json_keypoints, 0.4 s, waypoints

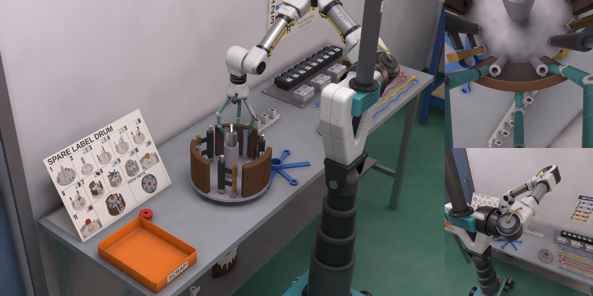R 471 -20 151, 1 -1 -100, 100 0 1, 65, tips 0 -55 199, 47 27 199, -6 4 199. Base. Camera -796 1623 1463, 52 -64 -56, -77 -63 1
{"arm": {"points": [469.2, -18.5, 270.9, 428.1, -19.7, 150.4, 512.9, -20.1, 151.4], "thumb": [0.0, -54.8, 198.7], "index": [47.2, 26.5, 199.3], "middle": [-6.4, 3.7, 198.6]}, "base": [0.0, 0.0, 0.000]}

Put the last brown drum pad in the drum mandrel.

{"arm": {"points": [469.2, -19.0, 269.6, 413.2, -20.1, 149.0, 527.8, -20.7, 150.2], "thumb": [0.0, -71.8, 197.9], "index": [62.3, 35.6, 198.9], "middle": [-14.5, 8.8, 197.2]}, "base": [-0.1, 0.1, 0.000]}
